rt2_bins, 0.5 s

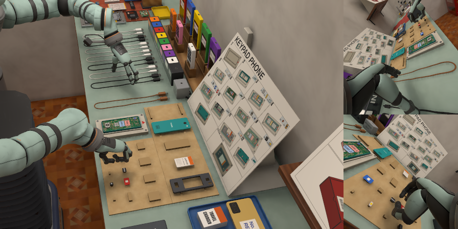R 467 -334 45, 6 0 -100, 99 -10 6, 5, tips 15 27 90, 15 52 91, 6 37 62. L 546 35 72, 0 0 -100, -57 82 0, 81, tips 13 10 103, 18 -89 104, 3 -90 105. Base. Camera 396 -1106 922, 21 71 -67, 97 -25 4

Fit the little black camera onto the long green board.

0 109 88 119 128 130 123 240 128 128 128 128 128 128 128 128 128 128 128 128 128 128 128 0 128 128 128 128 128 128 128 128 128 128 128 128
